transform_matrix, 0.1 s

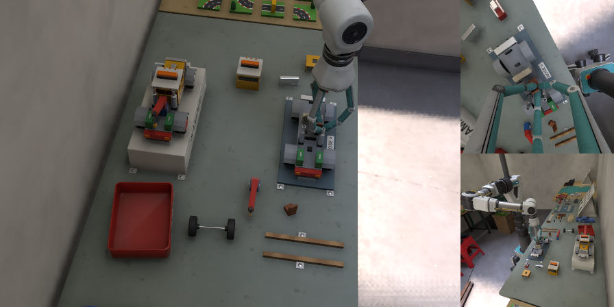R 478 -285 78, 0 0 -100, -69 73 0, 3, tips 0 -7 199, 7 4 199, -7 5 199. Camera 372 553 1016, 22 -58 -79, -92 -39 3
matrix: -0.728 -0.686 -0.001 0.478 -0.686 0.728 -0.002 -0.285 0.003 -0.001 -1.000 0.078; gripper: 0.003; thumb: 0.000 -0.007 0.199; index: 0.007 0.004 0.199; middle: -0.007 0.005 0.199

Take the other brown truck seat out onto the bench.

matrix: -0.725 -0.689 0.001 0.477 -0.689 0.725 0.001 -0.284 -0.001 0.000 -1.000 0.099; gripper: 0.008; thumb: 0.000 0.006 0.194; index: -0.009 -0.005 0.192; middle: 0.009 -0.008 0.191
